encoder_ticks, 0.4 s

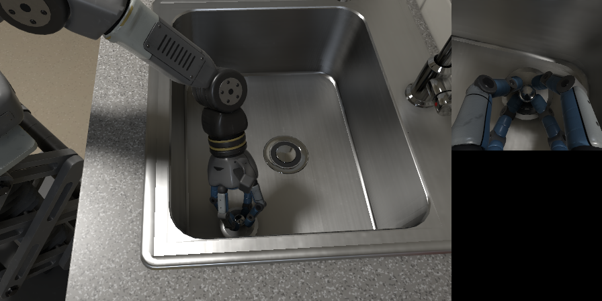R joints 53 67 67 127 -45 62, 236 -506 47, -33 -51 -80, -31 85 -42, 19, tips 0 -16 122, 17 0 122, 0 16 122, -16 0 122. Torso joints 185. Camera -2 -660 709, 42 34 -85, 66 -75 3
2654,2810,2808,3491,1535,2754,19,0,-16,122,17,0,122,0,16,122,-16,0,122,185

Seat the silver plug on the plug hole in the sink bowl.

2583,2830,2749,3513,1545,2670,3,0,-13,121,13,0,120,0,11,120,-12,0,120,185
